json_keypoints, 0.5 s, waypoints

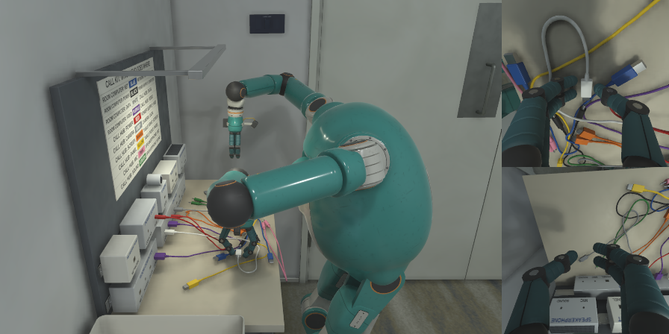R 361 -313 183, 4 0 -100, 0 100 0, 23, tips 0 -20 146, 12 19 146, -12 19 147. L 335 91 17, 0 -3 -100, 100 -4 0, 24, tips 0 21 145, 12 -19 146, -12 -20 147. Base. Camera 284 1058 682, 1 -93 -38, -100 -1 -1
{"right": {"points": [356.8, -312.2, 303.0, 361.1, -334.0, 183.2, 361.1, -291.4, 183.0], "thumb": [0.0, -20.3, 145.6], "index": [11.5, 19.3, 146.1], "middle": [-11.5, 19.5, 146.6]}, "left": {"points": [335.5, 94.2, 136.8, 357.2, 89.7, 16.9, 313.3, 91.6, 16.9], "thumb": [0.0, 21.1, 145.4], "index": [11.5, -19.5, 146.4], "middle": [-11.5, -20.3, 146.9]}, "base": [0.0, 0.0, 0.000]}

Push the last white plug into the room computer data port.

{"right": {"points": [356.7, -313.2, 302.5, 361.7, -333.9, 182.5, 361.6, -291.4, 182.7], "thumb": [0.0, -20.5, 145.7], "index": [11.5, 19.4, 146.1], "middle": [-11.5, 19.4, 146.6]}, "left": {"points": [334.5, 94.1, 136.2, 351.0, 89.8, 16.2, 317.4, 91.4, 16.3], "thumb": [0.0, 16.2, 145.4], "index": [11.5, -14.5, 146.4], "middle": [-11.5, -14.3, 146.9]}, "base": [-0.5, -0.1, 0.000]}
